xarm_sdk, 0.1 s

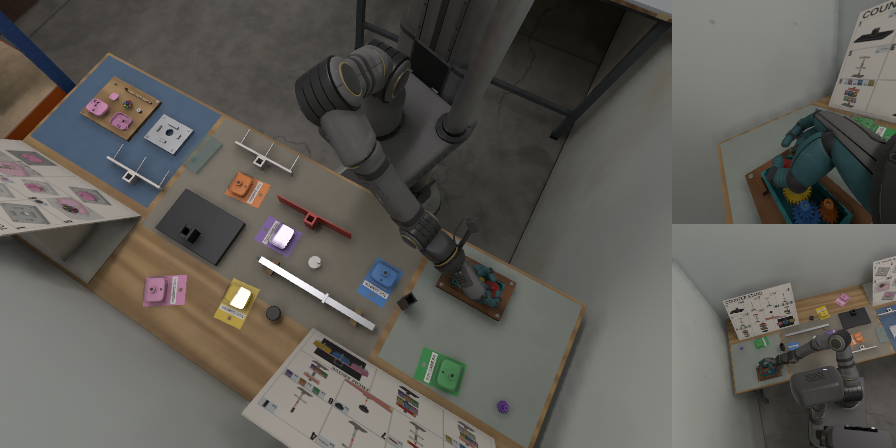R 172 490 860, -64 52 -57, 59 80 7, 8, tips 14 25 91, 15 53 92, 5 37 62. Base. Camera 493 375 1640, -20 -26 -95, -75 66 -2
arm.set_servo_cartesian([172.1, 490.4, 859.8, 172.7, -55.2, 149.5])
arm.set_gripper_position(81)
arm.move_thumb(14.3, 24.8, 90.8)
arm.move_index(15.2, 53.5, 92.0)
arm.move_middle(5.4, 36.6, 62.0)
base.move(0.0, 0.0, 0.0)

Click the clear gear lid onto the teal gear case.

arm.set_servo_cartesian([174.0, 485.1, 874.1, 178.0, -47.6, 142.1])
arm.move_thumb(14.4, 24.9, 90.9)
arm.move_index(15.2, 53.5, 91.9)
arm.move_middle(5.5, 36.8, 61.6)
base.move(0.1, -0.1, 0.0)
